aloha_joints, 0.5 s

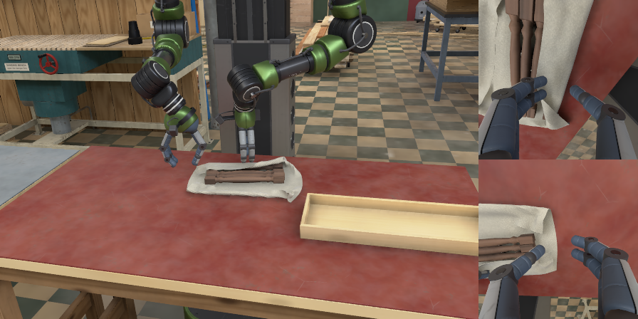R joints -14 -24 108 38 -86 87, 282 -106 73, 1 -3 -100, 23 -97 3, 40, tips 0 -29 145, 12 28 146, -12 28 147. L joints -49 -24 105 35 -96 67, 162 38 52, 3 1 -100, -94 -33 -3, 35, tips 0 27 146, 12 -25 147, -12 -25 146. Torso joints 805. Base. Camera 1288 367 559, -87 -27 -41, -28 96 -5
[-0.853, -0.416, 1.829, 0.613, -1.673, 1.176, 0.28, 0.000, 0.027, 0.146, 0.012, -0.025, 0.147, -0.012, -0.025, 0.146, -0.237, -0.411, 1.890, 0.671, -1.493, 1.520, 0.32, 0.000, -0.029, 0.145, 0.012, 0.028, 0.146, -0.012, 0.028, 0.147, 0.805, 0.000, 0.000, 0.000]

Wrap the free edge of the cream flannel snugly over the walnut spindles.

[-0.878, -0.364, 1.695, 0.581, -1.662, 1.045, 0.27, 0.000, 0.026, 0.145, 0.012, -0.024, 0.146, -0.012, -0.025, 0.146, -0.237, -0.411, 1.889, 0.671, -1.493, 1.520, 0.32, 0.000, -0.029, 0.145, 0.012, 0.028, 0.146, -0.012, 0.028, 0.146, 0.805, 0.000, 0.000, 0.000]
